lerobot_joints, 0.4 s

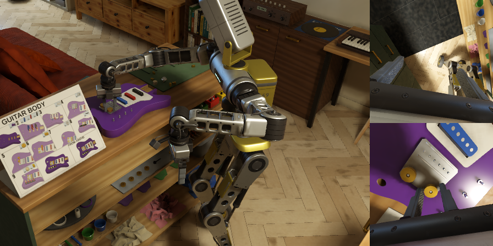R joints 72 30 -65 67 -110 97 123, 557 -221 65, 0 0 -100, -100 1 0, 34. L joints -15 111 23 99 111 -92 17, 379 432 236, 0 0 -100, 0 -100 0, 110. Torso joints 425. Base. Camera 633 1447 1189, -21 -78 -59, -97 23 4
{"right_j1.pos": 71.7, "right_j2.pos": 30.5, "right_j3.pos": -65.2, "right_j4.pos": 67.2, "right_j5.pos": -110.3, "right_j6.pos": 97.4, "right_j7.pos": 122.5, "right_grip.pos": 31, "left_j1.pos": -15.4, "left_j2.pos": 111.3, "left_j3.pos": 22.7, "left_j4.pos": 99.3, "left_j5.pos": 111.2, "left_j6.pos": -92.5, "left_j7.pos": 16.8, "left_grip.pos": 100, "t1.pos": 424.8, "forward.pos": 0.0, "left.pos": 0.0, "turn_left.pos": 0.0}

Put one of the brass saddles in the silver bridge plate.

{"right_j1.pos": 73.7, "right_j2.pos": 34.0, "right_j3.pos": -63.6, "right_j4.pos": 72.7, "right_j5.pos": -108.0, "right_j6.pos": 101.6, "right_j7.pos": 124.2, "right_grip.pos": 31, "left_j1.pos": -15.3, "left_j2.pos": 111.3, "left_j3.pos": 22.7, "left_j4.pos": 99.4, "left_j5.pos": 111.2, "left_j6.pos": -92.5, "left_j7.pos": 16.9, "left_grip.pos": 100, "t1.pos": 424.8, "forward.pos": 0.0, "left.pos": 0.0, "turn_left.pos": 0.0}
